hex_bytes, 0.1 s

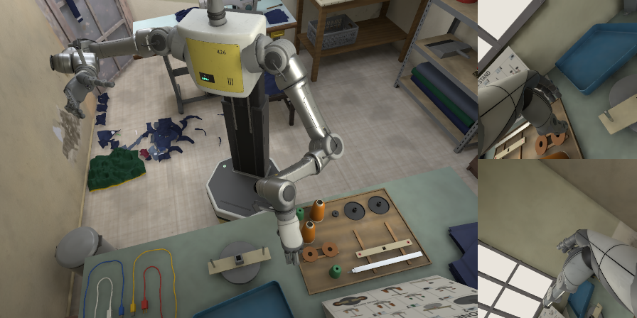R -469 498 654, 82 -8 -57, -57 5 -82, 104, tips 9 -10 133, 25 112 135, 7 113 135, -11 113 131. L 79 962 349, 5 100 1, -22 0 98, 53, tips 13 -16 134, 26 -85 136, 7 -85 136, -11 -43 71. Base. Camera 1104, -7 79 61, 100 9 0

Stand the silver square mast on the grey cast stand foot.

8008008068008008000008008008008008008008008008008008008006DC7AD8338087F58027E5800800800800800800800800800800800800800800800
